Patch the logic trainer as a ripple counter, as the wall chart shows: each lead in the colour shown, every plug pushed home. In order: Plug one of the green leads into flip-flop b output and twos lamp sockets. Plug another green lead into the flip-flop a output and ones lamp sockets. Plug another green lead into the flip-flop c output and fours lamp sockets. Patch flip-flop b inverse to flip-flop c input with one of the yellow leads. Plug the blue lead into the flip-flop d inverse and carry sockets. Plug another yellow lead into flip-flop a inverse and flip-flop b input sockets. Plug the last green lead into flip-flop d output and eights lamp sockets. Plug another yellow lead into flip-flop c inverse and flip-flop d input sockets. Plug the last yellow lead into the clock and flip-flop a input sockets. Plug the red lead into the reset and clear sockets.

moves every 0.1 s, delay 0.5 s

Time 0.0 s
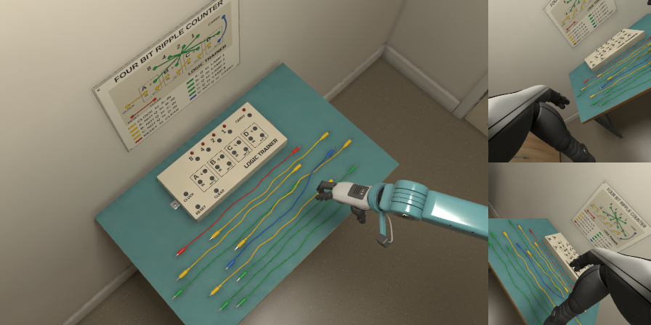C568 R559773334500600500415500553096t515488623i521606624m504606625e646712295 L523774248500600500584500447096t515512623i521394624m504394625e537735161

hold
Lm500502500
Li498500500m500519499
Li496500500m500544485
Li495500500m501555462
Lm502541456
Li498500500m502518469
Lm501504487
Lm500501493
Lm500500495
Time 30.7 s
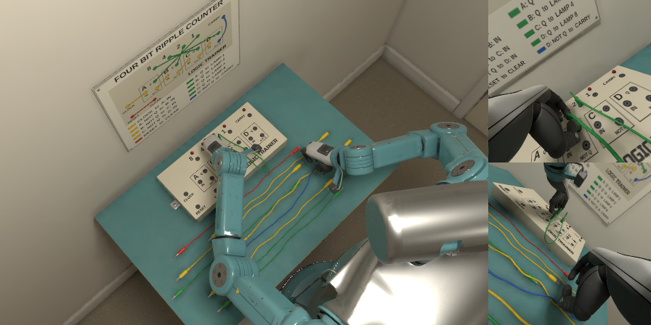C568 R552822381500600500430500571004t517533606i518561608m506543574e637789386 L482827391512598514569502428000t517464605i521447607m507456571e495782294

hold
hold
R498501502
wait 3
R501501500 L501509498499500500500t501497501i500504501m500500501
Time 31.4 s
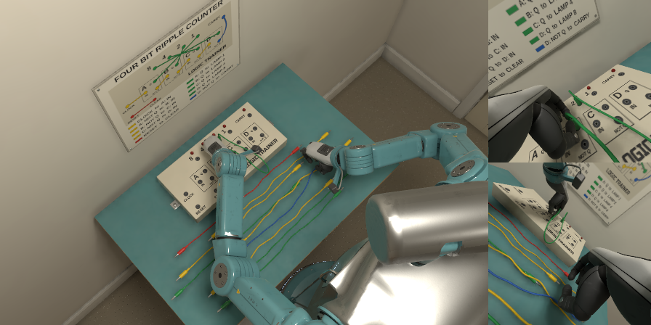C568 R552822381500600500430500571004t517533606i518561608m506543574e637789386 L482828391512598514569502428000t516464604i519446606m507456568e496783293

R502501499 L500501499500500500500t502499501i500500501m500500502
R502500499 L500498500t501502501i499495501
L500496500t501503501i499493501m500500502
L498485498i499494501m500500502
L494475494m499500502
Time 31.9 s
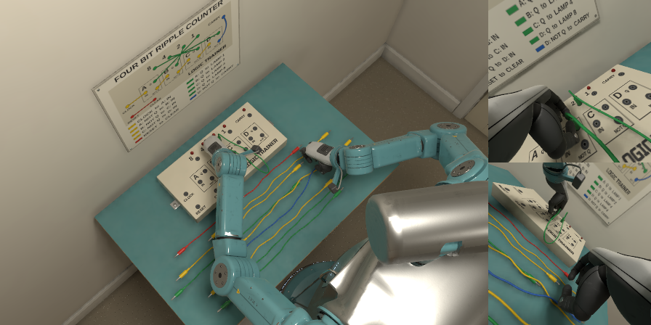C568 R551822381500600500430500571004t517533606i518561608m506543574e637789387 L482828391512598514569502428000t516464604i519446606m507456568e496783293

L491470484499500501500m499500502
L489471473498500502500m500500502
R500500500501500500500 L491482461497500502500m500500502
L493495452497500502500e481506461
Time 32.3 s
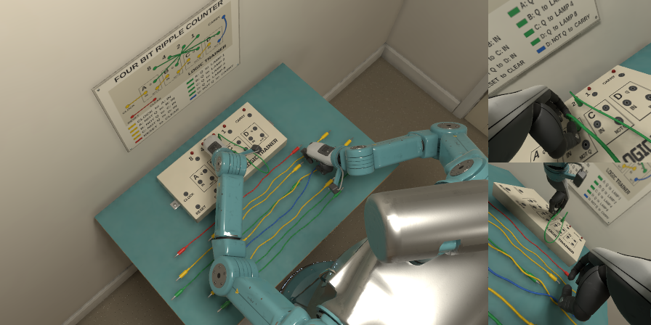C568 R552822381500600500430500571004t517533606i518561608m506543574e638789386 L482826391512598514569502428002t517466606i518441608m507456570e495783293

L494501449497500502500
L495502448497500501500
L495502448497500501500
L495501448497499502500
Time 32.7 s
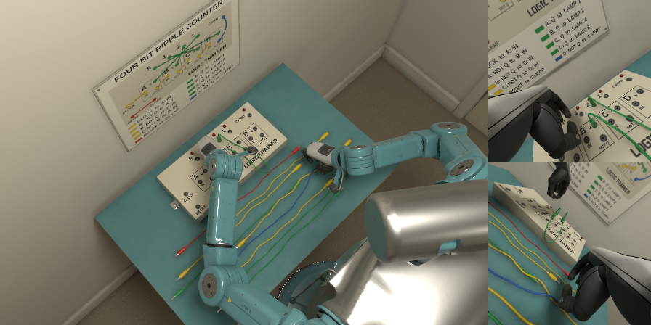C568 R552822381500600500430500571004t517533606i518561608m506543574e638789386 L478814382510599513569502428004t518467606i518439608m506456573e489781288

L495502448497499502500
L495503448497500502500
L495506449497500501500
L495507449497500501500e495485450
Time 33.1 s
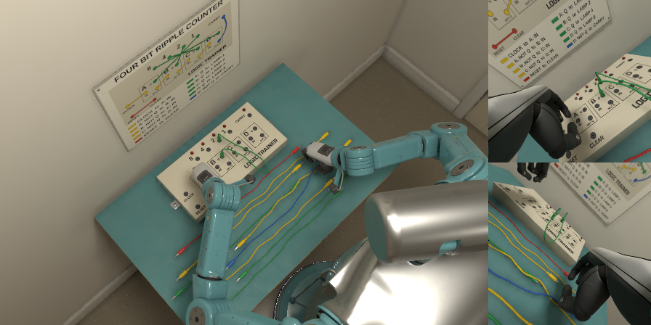C568 R552822381500600500430500571004t517533606i518561608m506543574e638789386 L476814357507599509569502428004t518467606i518439608m506456574e482785265

L495510449497499502500e497480449
L495512451497499502500
L496512456
L496511462498500501500
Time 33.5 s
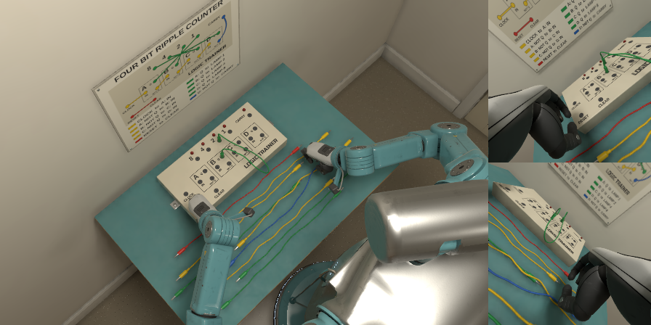C568 R552822381500600500430500571004t517533606i518561608m506543574e638789386 L474814338504600506570502428004t518467606i518439608m506456574e480784249

L497508471
L498505482
L498503491
hold
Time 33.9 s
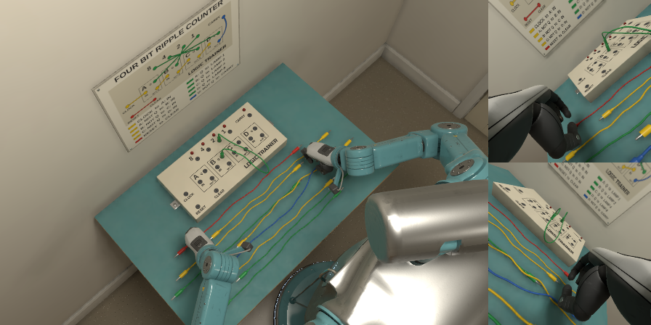C568 R552822381500600500430500571004t517533606i518561608m506543574e638789386 L472819316501600502570501429004t518467606i518439608m506456574e479776227

hold
hold
hold
hold
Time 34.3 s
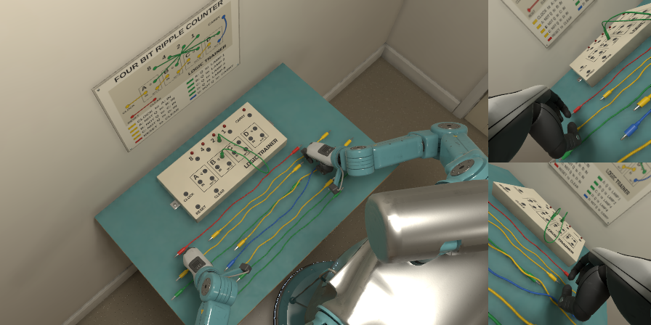C568 R552822381500600500430500571004t517533606i518561608m506543574e638789386 L471822305500600501570500429004t518467606i518439608m506456574e480768214

hold
R501500499
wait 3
R508509491 L510509491500501500500
R517518481499499500500 L520518481499502501500
R524524474e524502489 L527524473499503501500
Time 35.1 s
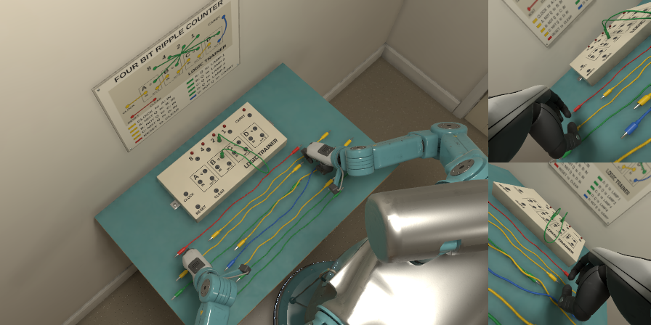C568 R552822381500600500430500571004t517533606i518561608m506543574e638789386 L471822305500600501570500429004t518467606i518439608m506456574e480767214

R527527472500499500500e525501488 L529527470500503500500
R525527474 L528528471500502500500
R521525477500499501500 L525526474500502501500
R516524483501499501500 L520524479501501501500
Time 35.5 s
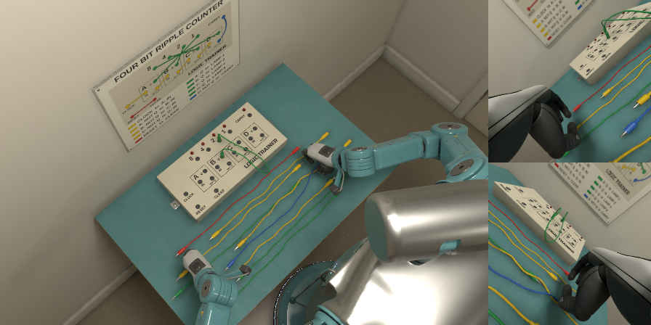C568 R553824379500600500430500571004t517533606i518561608m506543574e639789385 L473823303501600500570500429004t518467606i518439608m506456574e481767213

R511523488 L514522485
R505519494 L507519492
R501514498 L502515497
R500508500 L500508500
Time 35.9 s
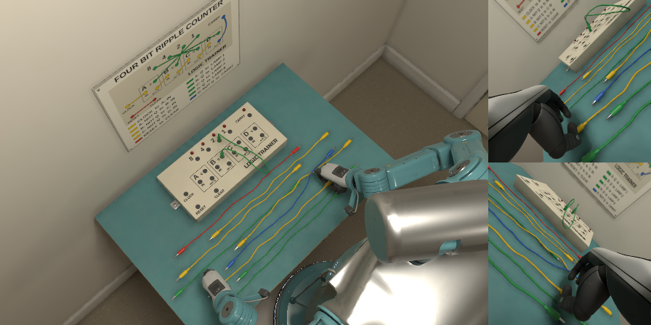C568 R565836367500600500429500570004t517533606i518561608m506543574e652790378 L486836290499600500567500426004t518467606i518439608m506456574e486764204

hold
hold
Rt500503500i500497500 Lt500498500i500502500
Rt500505500i500495500 Lt500495500i500504500
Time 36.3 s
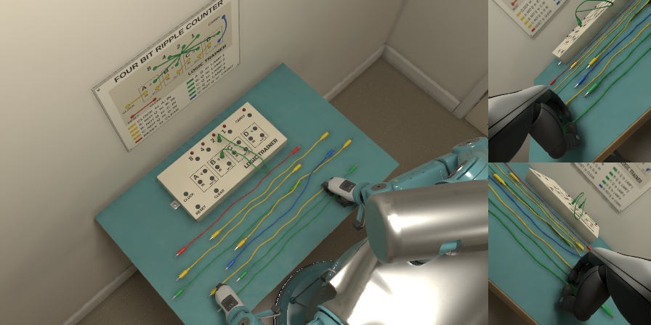C568 R569844363499600501428499569004t517533606i518561608m506543574e655791375 L491844285499600501567502425004t518467606i518439608m506456574e489765202

hold
Ri500495500 Li500504500
Ri500495500 Li500504501
Rt500501500 Li500504501
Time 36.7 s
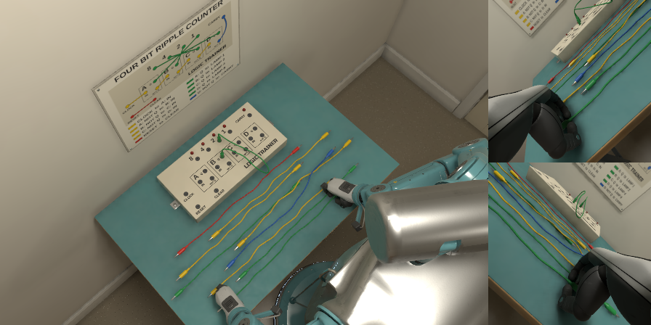C568 R569846363499600501428498569004t517533606i518561608m506543574e655791375 L491846285499600501567502425004t518467606i518439607m506456574e490767202

Rt500499500i500499500 Lt500501500i500502500
Rt501501499i501497499 Lt500501499i500501499
Rt501503497i501495497m500500497 Lt501498498i501503498m500500497
Rt501506497i501493497 Lt501495497i501504497
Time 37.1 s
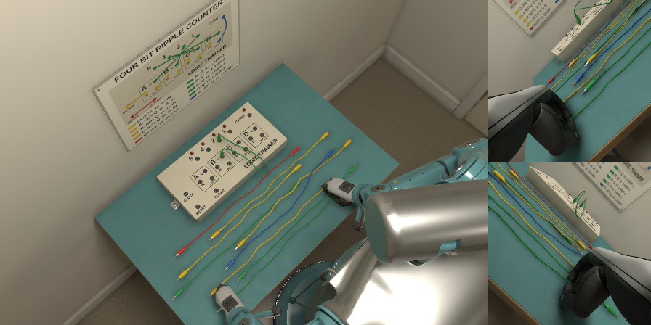C568 R569846363498600501428498569000t517538606i518557608m507543574e655791375 L491846285499600501567502425000t518462606i519443607m506456574e490767202

Rm500500497 Li501504498m500500497
Rm500500497 Li501505498m500500497
Ri501494497m500500497 Lt500496498m500500497
Rm500500497 Lm500500497
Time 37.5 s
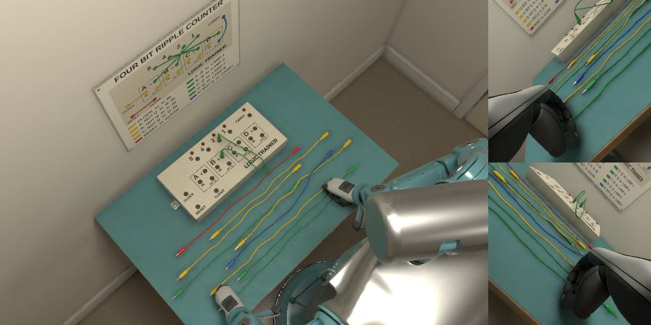C568 R569846363498600501428498569000t518537606i519556608m507543574e655791375 L491846285499600501567502425000t517463606i519445607m506456574e490767202

Rm500500497 Lt500495498m500500497
R500499500m500500497 L500499501m500500497
R497490503498500501500 L497489504502500498500m500500497
R493480507497500503500m500500497 L494479509503500496500i500505498m500500497
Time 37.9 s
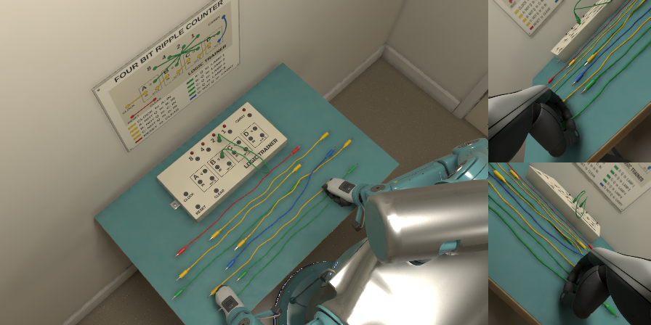C568 R569846363499600501428498569000t518539605i519554607m507544570e655791375 L491846285499600501567502425000t518462605i520446606m506456569e490767202

R485475513495500506500 L491475518505500495500
R476475517493501507500e491491518 L491476527507500493500
R468476521491501508500i501494497m500501499 L490476535508500491500
R463476523490500509500 L490476541509500490500
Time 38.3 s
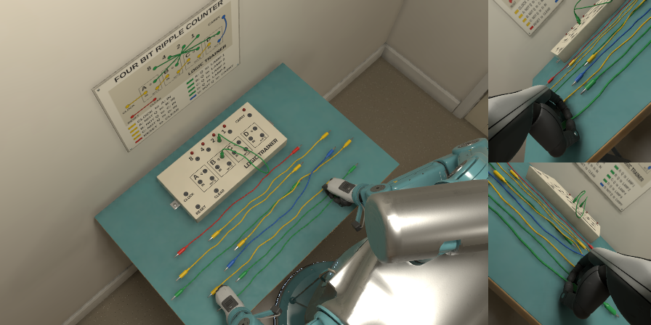C568 R569845363499600500428499569000t518539606i519554607m507544566e655791375 L491845285499600501567501425000t518461605i520446607m506456566e489765202

R461475524490500510500 L490475544509499489500
R461475524490500511500 L491475545510499489500e491513522
R461476524490500511500 L490476545510500489500
R461477524490501510500 L490477545510500489500
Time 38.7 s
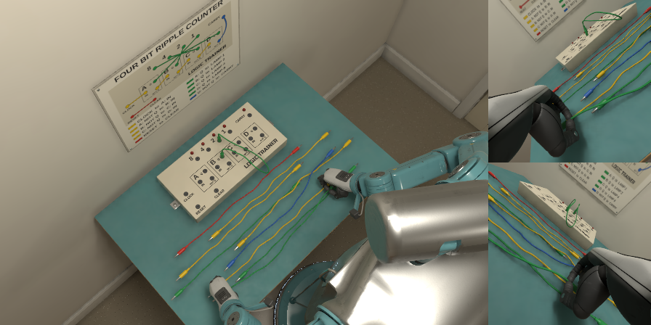C568 R561835368490599492429499570000t518539606i519554607m507544564e651788382 L488835294508599510567502426000t517461605i519447607m506456563e485762205

R460479523490501510500 L492480546510499489500
R459483523490500511500e475497509 L494483547510499489500
R459487522490500511500 L495486549510500489500
R459490521490501511500 L496490550510500489500
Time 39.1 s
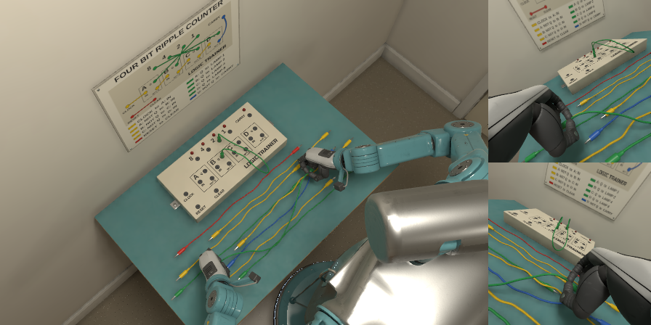C568 R543824378476594477429499570000t518539606i519553607m507545563e643786388 L484824314523594523568502426000t517461605i519447607m506456563e481768214

R458493520490501511500 L497493551510499489500
R458495519490501510500 L498495551510499489500
R458496519491501510500 L499496551510499490500
R458496519491501511500 L499496551510499490500
